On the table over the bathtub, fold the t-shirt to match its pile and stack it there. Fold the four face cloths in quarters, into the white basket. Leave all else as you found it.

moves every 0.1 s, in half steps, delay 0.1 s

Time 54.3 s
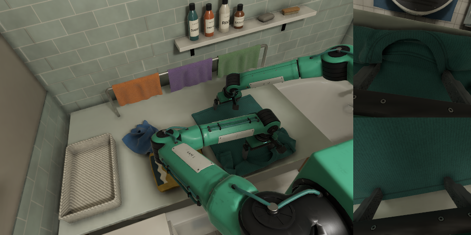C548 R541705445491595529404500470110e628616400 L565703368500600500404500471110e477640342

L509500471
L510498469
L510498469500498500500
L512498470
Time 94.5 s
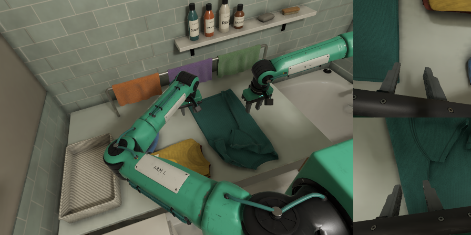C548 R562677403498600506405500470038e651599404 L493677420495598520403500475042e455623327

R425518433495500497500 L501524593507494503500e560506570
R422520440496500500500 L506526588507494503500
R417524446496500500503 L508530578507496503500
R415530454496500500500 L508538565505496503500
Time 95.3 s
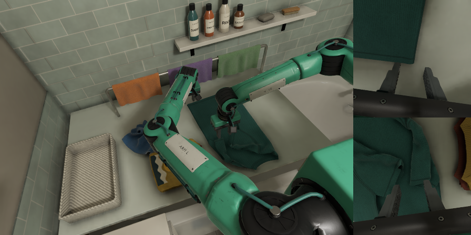C548 R527691382500600500405500470041e615611397 L493694451493597524405500470042e478629347

R483514494 L505518503
R496504498
hold
R503498499500500500500
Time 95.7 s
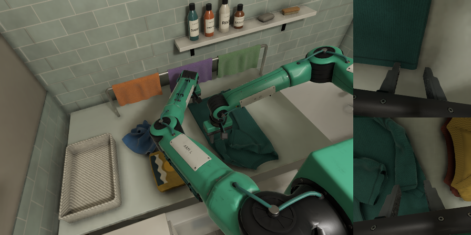C548 R523694381500600500405500470041e612613395 L493698452493597525405500470042e479631347

R503498499
R503504499 L503500499
R504510502 L504504502
R505518503 L505508503
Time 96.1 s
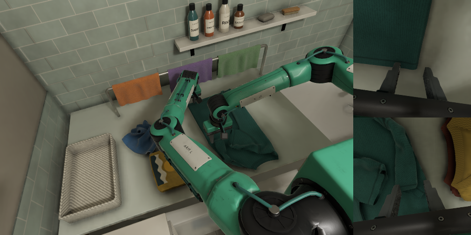C548 R523695381500600500405500470041e612613395 L493698452493597525405500470042e480631347

R504522502 L505510503
R503526499 L504512502
R503524497 L503510499
R503520497 L502506496
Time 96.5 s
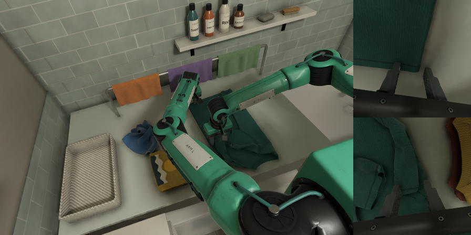C548 R523701382500600500405500470041e612617395 L494701453493597525405500470042e482632348

R503512499 L502504496
hold
R503500499500500500497
R501500498500500500496
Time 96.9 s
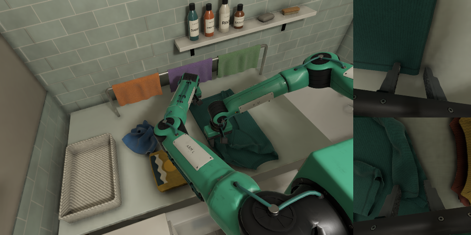C548 R524702382500600500405500470041e612618394 L494702453493597525405500470042e482633348

hold
R503498499500500500503
hold
hold
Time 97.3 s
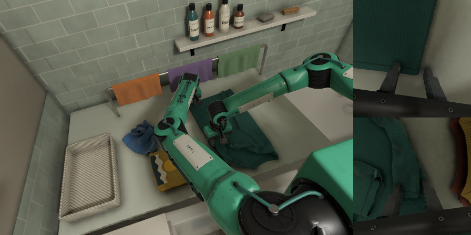C548 R523703382500600500405500470040e611618394 L494702453493597525405500470042e482633348

hold
R503498499500500500494
R504498500500500500490
R507498499500500500494
R507498499501500503490
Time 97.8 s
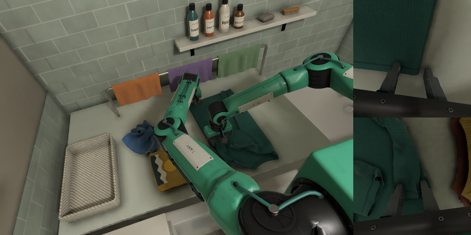C548 R524703382500600500405500470027e612618395 L494702453493597525405500470042e482633348

R506498501
R506498501500500500494
hold
R505498498500500500495
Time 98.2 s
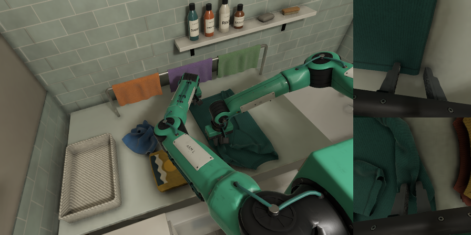C548 R525703382500600500405500470014e613618395 L494702453493597525405500470042e482633348

R507498499
R506498501500500500495
R506498501
R506498501
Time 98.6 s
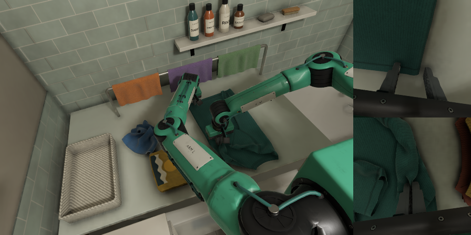C548 R525703383500600500405500470003e614618395 L494702453493597525405500470042e482633348

hold
hold
hold
L503498499
L503500499
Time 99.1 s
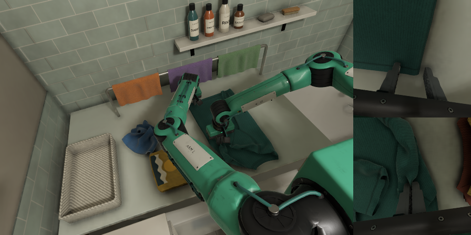C548 R526703383500600500405500470003e614617395 L494702453493597525405500470042e482633348

L503502499
L503504499
L503504499
hold
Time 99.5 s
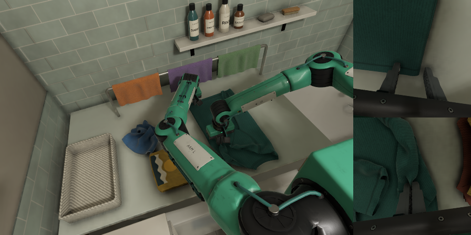C548 R526703383500600500405500470003e614617395 L494703453493597525404501470042e482633348

L503504499500500500493
L506504501
L509504500499500502493
L509504500
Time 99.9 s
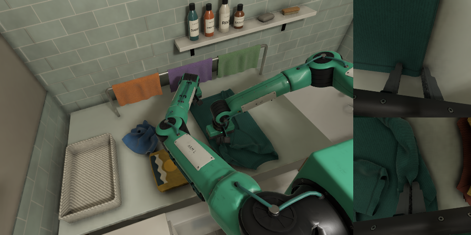C548 R526703383500600500405500470003e614618395 L495703454493597525404501471028e483633349

L509504500500498500494
L509504500
L509504500499500502493
L511504501
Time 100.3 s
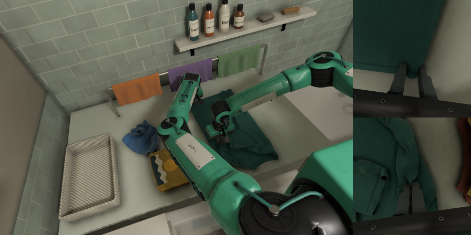C548 R526703383500600500405500470003e614618395 L496703454493597525405501470014e484633349

L509504500500500500495
L512504499500500500500
L508504497500500500495
L507504499
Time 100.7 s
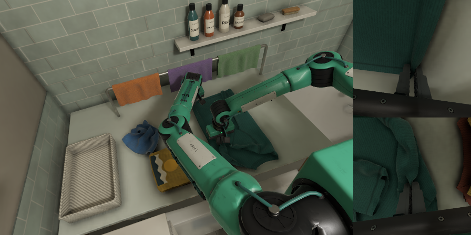C548 R526703383500600500405500470003e614618395 L498703455493597525405501470004e485633350

hold
L503504497
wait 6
R497488497504498502500 L503496497499500502500
R493476492505496503500 L503488497
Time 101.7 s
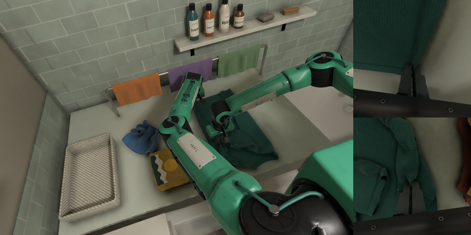C548 R525701382499600502405499469003e614617395 L498702455492597525405500470004e485633350

R489462486509494504500 L503478497
R486454483512492503500 L503470497
R485452480514492504500 L507468499
R488452479514492504500 L507472499
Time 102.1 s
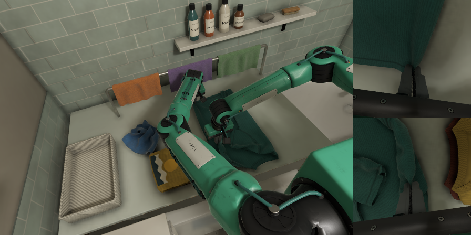C548 R522693380496600509407500464003e611610395 L499698455492597525405500470004e484631350

R490452478513494506500 L508476502499500502500
R492452479515494507500 L510478502
R495452478516494508500 L513480501
R495454473515496507500 L515482500
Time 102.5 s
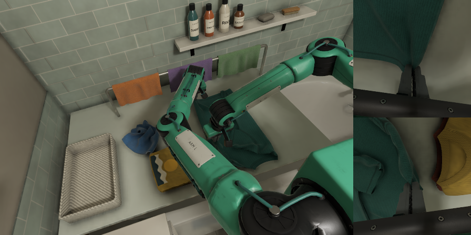C548 R520683375491598520408500460003e609602395 L500693455492597524405499470004e484629351

R495454472515496507500 L517484501
R499456473515496507500 L518488504
R502466477511496505500 L516490503
R501476483507498503500 L513494501
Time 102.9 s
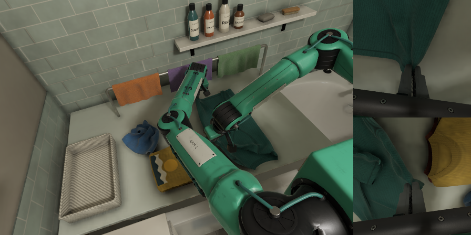C548 R519674370486595529410500457003e607595394 L503691456492597524405499470004e486628352

R502488490504500502500
R502494496502500501500
hold
hold
hold
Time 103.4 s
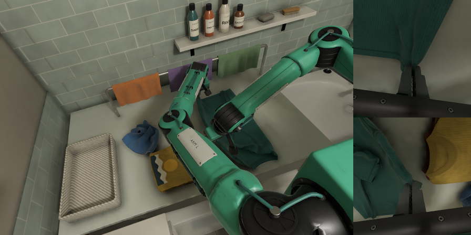C548 R519673369486594531410500457003e606594393 L504691456492597524405499470004e486628352

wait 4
R513494500500504500500 L507494499
R527488504498512499500 L513492501499500502500
R541482508496520500500 L518490504498500504500
R549482507494524499500 L520490505499498506500
R553486509493526497500 L522492506498498508500
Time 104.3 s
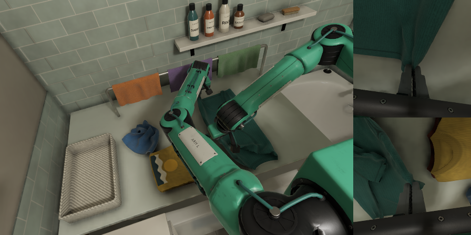C548 R525671370489595530406499467003e612593396 L506690457490597524405498470004e489627354

R553490509493526497500 L521494503499498506500
R554496512492528498500 L519496502499498506500
R554502512491530500500 L516498503497498505500
R552508511491532500500 L518500504497500505500
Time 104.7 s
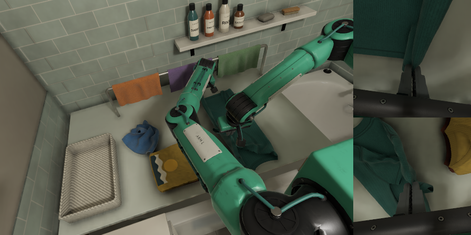C548 R536669373496596526401499487003e621593399 L510689458485596523405493468004e494627357

R552512511489532499500 L517500501499500506500
R550516512489532499500 L513502501500498504500
R546520510489532499500 L513502501498498504500
R544524509488530501500e542518510 L513504501497498505500
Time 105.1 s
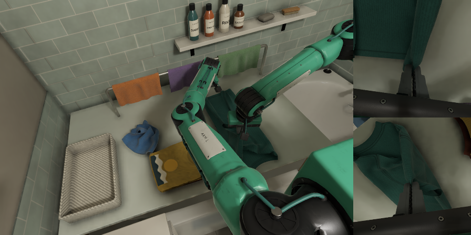C548 R548673375502598518401500514003e630597402 L513690460481596521406489468004e499626358

R542526508490530502500 L513504500499498506500e531496514
R540532509492530503500 L512504499499500506500
R534538507492526503500 L510506498497500505500
R527536508492524503500 L508500502498498504500
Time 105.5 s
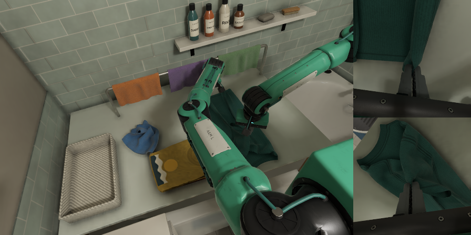C548 R556679377503599511406500533003e640602403 L516692460477595520407485467004e503626360

R527542504492524503500 L509506500500498504500
R526544505494524504500e532530502 L509508500499498506500
R524546505494522504500e529530500 L510510498
R522544506494520504500e527530499 L507514499498500504500
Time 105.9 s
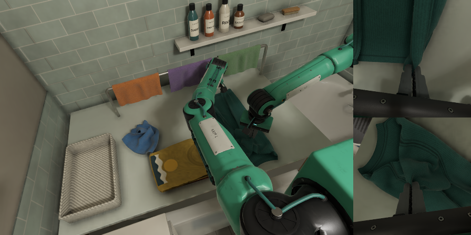C548 R562690379502600504414500551003e646609404 L518694461473595518408481466004e508626361

R520542505494518504500 L505518498
R514534502496514505500 L505516498
R509524500497510503500 L503512497
R503510499
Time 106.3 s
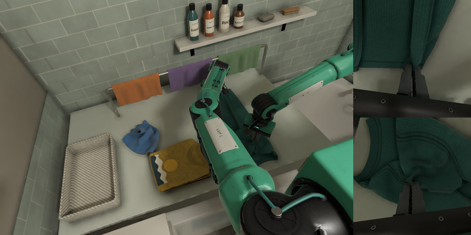C548 R565698380500600500420500560003e651614403 L519698461473594518408480466004e512628362

R501502498500502500500
hold
L500498496
hold
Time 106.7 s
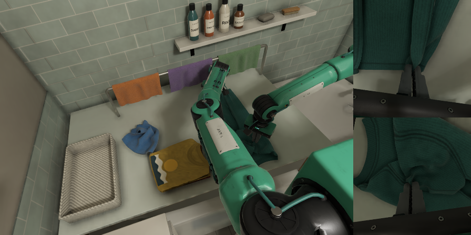C548 R565698380500600500421500561003e652615403 L519698461473594518408480466004e512628362

hold
R498498499 L499496493
R496498498
hold
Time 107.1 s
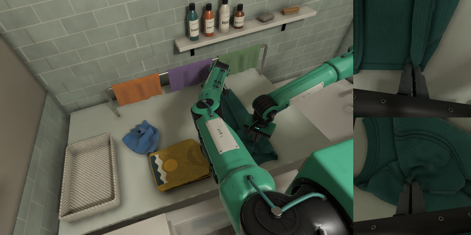C548 R565698380500600500421500561003e651615403 L519698461473594518408480466004e511628362

L500498496
hold
hold
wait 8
R504500500 L502500496
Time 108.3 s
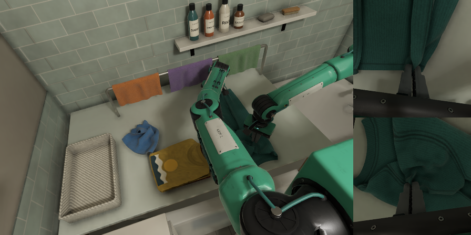C548 R565698380500600500421500561003e651615403 L519698461473594518408480466004e511628362

R511500501 L503500497
R514500502 L505502498
R514500502
R508500502 L502500496
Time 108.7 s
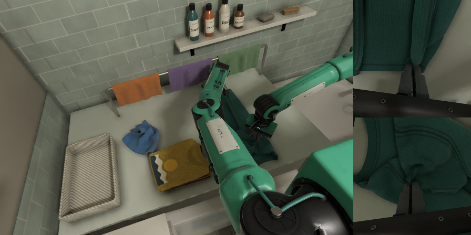C548 R568699381499600500421500561003e654615403 L519699461473594518408480466004e513629362

hold
hold
hold
R501498498500500500522 L500496496500500500518
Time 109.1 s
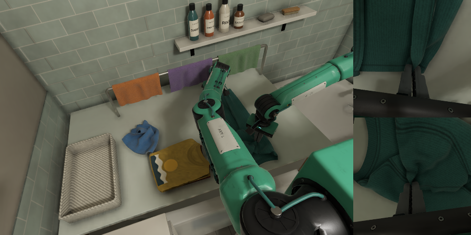C548 R568699381500600500421500561003e654615403 L519699461473594518408480466004e513629362

hold
hold
R499500497
hold
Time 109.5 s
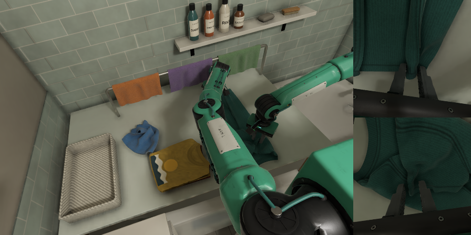C548 R568699381500600500421500561025e654615403 L519699461473595518408480466022e514629362

hold
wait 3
R515496507 L516490499
R529492518 L530480503501502498503
R537480530499506502500 L528464495502510496500
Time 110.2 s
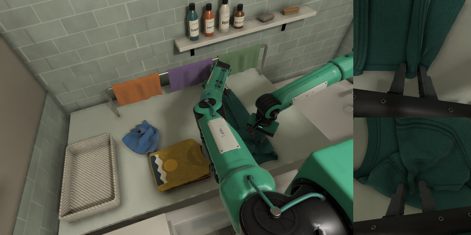C548 R572698384499600500421500561025e658614403 L524697462474595519407481468025e515628363

R534468536497510503504 L515452483502520492505
R525454536496512505500 L497446472503528488500
R517446534494514504500 L489444466504532486500e405486472
R508452535494514504503 L487454466501536487500e418486469
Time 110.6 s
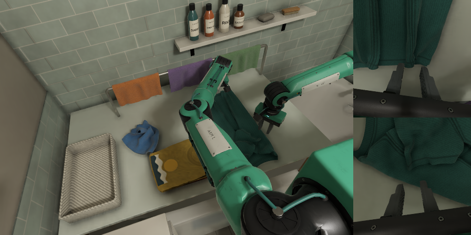C548 R577688392496600496427500569032e668609402 L523685457486596525401489488029e497625358

R504462535496514505505 L488466468501536489505
R501472536496514505500 L487480470502536492500
R499476537495514506503 L487482472501536494500
R497480536495514506500 L485484471501536494500
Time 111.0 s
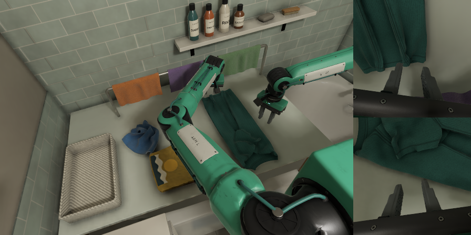C548 R577683400492599493434500575037e673607401 L521682452497596528401493512034e483625352

R494480537497514507500 L485484471500536496505
R494482537497514507500 L482486472500534496500
R493484539495514506505 L481488474503534495500
R492486541496514505500 L477490474503536495500
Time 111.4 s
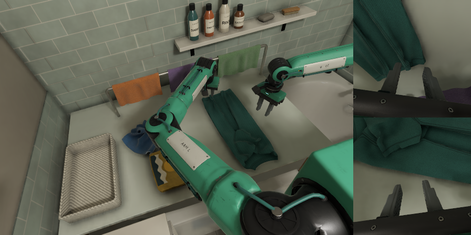C548 R576679408486599491442499582042e675607401 L517679446508596528407496537039e474625346

R490488542497514505500 L475492473500536496505
R489490543497514507500 L475494473500536496500e475494482
R490492542497512507504e490502502 L477494474500534496500e478498481
R491494533497510505500 L479494479502526496500e484502486
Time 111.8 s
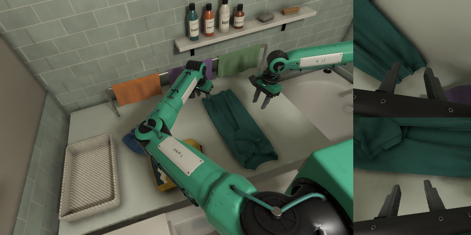C548 R574678418481598490451500587046e674608401 L512678441518595525421499561044e467625340

R492496523498508504500 L485498484501518498500
R497498512 L493498490501510498500
L500498496500504500500
hold
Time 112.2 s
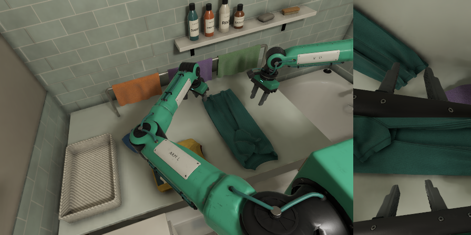C548 R573677421479597489454500589046e673608401 L510678439521595523426500568044e465625338

hold
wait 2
L500498500
hold
hold
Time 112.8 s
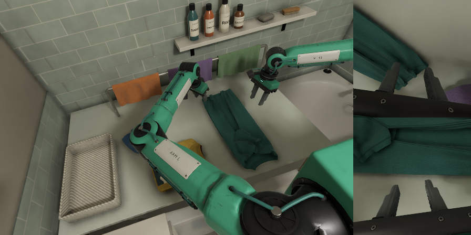C548 R573677421479597489454500589046e673608401 L510678439521595523426499568044e466625339

L501498498
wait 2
B503500500
B511500501
B519500502
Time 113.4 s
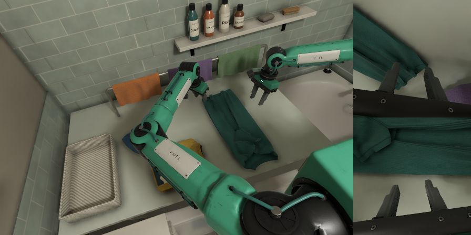C548 R572677422479597490454499589046e673608403 L509677440521595524426499568044e465625340

B521500502
B513500501
R501496494
hold
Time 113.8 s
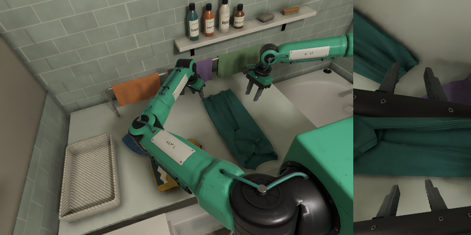C548 R569678430479597489454500589046e670608409 L506679448521595523426500567044e463625345

hold
hold
hold
hold
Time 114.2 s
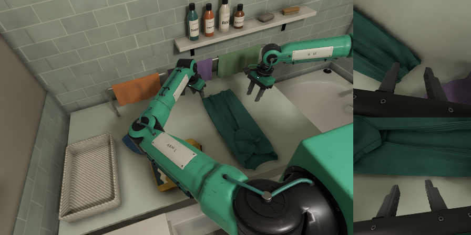C548 R570677428479597489454500589046e670608409 L507678446521595523426499567044e463625345

hold
hold
hold
R491498520499502502500 L505498503500506500500
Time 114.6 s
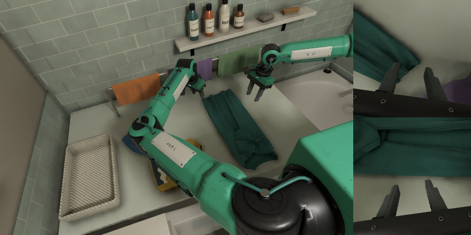C548 R570677428479597489454500589046e670608409 L507678446521595524426499567044e463625345

R482500544499504502500 L512500508500512500500
R474504567498506504500 L518504513501520498500
R467506582497508505500 L522506514501526498500
R464508589497510505500 L524512515501530498500
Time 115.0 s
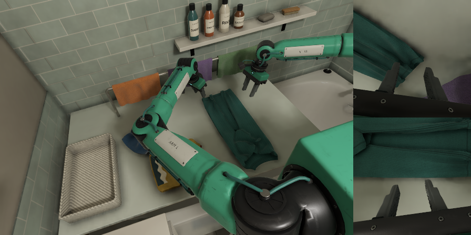C548 R564678442476596489458500591046e662610410 L510679449524595520436500577044e467626349

R463512586499512506500 L524516515501532498500
R466520579499512506500 L521522516501532498500
R468524569499512506500 L521526516503534499500
R471532557499512506500 L520532514503534499500
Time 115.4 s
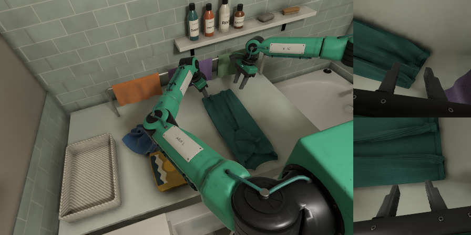C548 R557683460471595489465500594046e648615410 L515684453530594514457500590044e476628354

R476540544499510506500 L518538513501530498500
R481564531500506504500 L515552511501516498500
R486580520 L511564509
R490574508 L506556505
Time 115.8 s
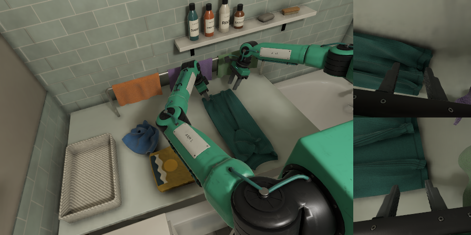C548 R552696468467594489470501595046e635623408 L518695456533594510470500595044e485633358

R495550502 L504536502
R499524497 L503516499
hold
hold
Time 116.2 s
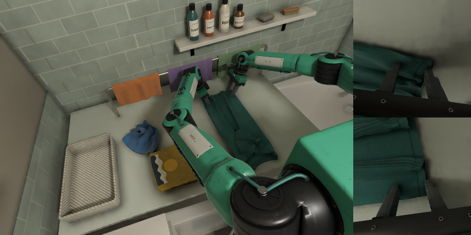C548 R551703468467594490470500595046e630627406 L518701457533594510470500595044e488635359

hold
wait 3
R503496495
hold
R503496497
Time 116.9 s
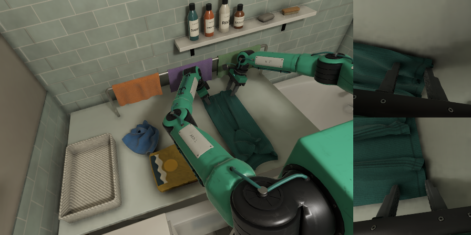C548 R551703468467594490470500595046e631627406 L518701457533594510470500595044e488635359

hold
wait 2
R500500496 L502500496
R500502496 L502502496
R500504496 L503504497
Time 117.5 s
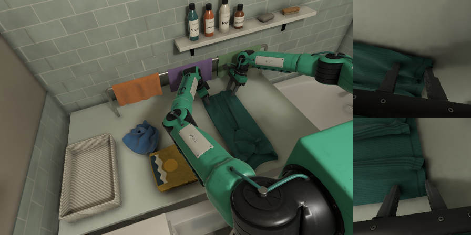C548 R551703468467594490470500595046e630627406 L518701457533594510470500595044e488635359

R500504496 L503504497
R498504495 L503504497
R500504496 L502504496
R500504496 L502504496
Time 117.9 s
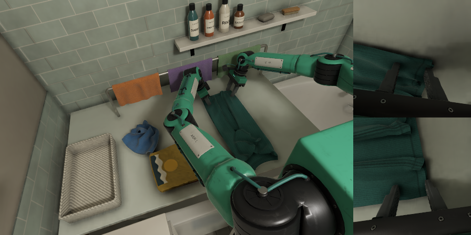C548 R551704468467594490470500595046e629628406 L519702457533594510470500595044e489635359

R500504496500500500493 L501504498500502500495
R501504494 L502504496
R503504493500500500492 L503504493500500500490
R504504491 L503504488500498500490
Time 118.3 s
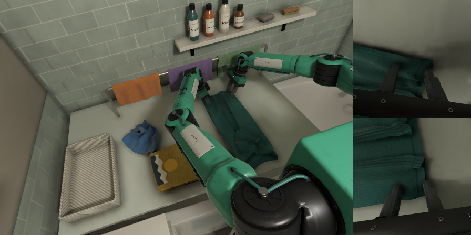C548 R551705468467594490470500595033e630628406 L519702457533594510471500596044e489635359

R505504489498500499493 L503504488500500500491
R504504486 L503506488
R503504488500500500494 L503506488497500501490
R505504489 L503506488
